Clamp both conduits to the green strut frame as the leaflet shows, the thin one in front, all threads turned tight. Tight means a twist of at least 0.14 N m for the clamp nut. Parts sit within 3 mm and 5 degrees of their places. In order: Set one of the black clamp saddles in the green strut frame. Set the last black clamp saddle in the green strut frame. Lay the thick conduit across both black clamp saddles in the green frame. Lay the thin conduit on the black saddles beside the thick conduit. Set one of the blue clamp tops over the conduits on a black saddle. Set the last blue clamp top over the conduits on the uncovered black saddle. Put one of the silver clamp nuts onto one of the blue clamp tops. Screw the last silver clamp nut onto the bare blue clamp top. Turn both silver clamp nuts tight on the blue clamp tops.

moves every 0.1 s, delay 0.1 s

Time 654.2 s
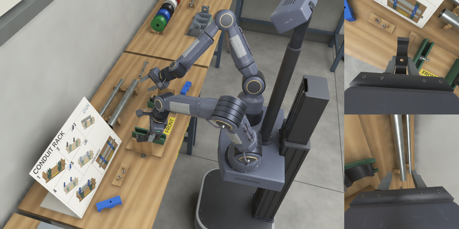C546 R463781569427565522438424519056e559693585 L475775478469595503495495600030e545684429

L505499515498518505500
L505498515498516505500
L505498515499512504500
L506499515499508503500
L505499512500505502500
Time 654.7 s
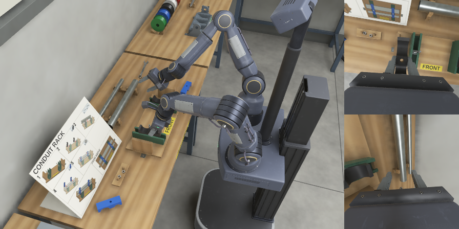C546 R462782570427564523438424519056e558693585 L477775485462592511525499597030e546684429

L503499506500502501500
L501499501
hold
hold
hold
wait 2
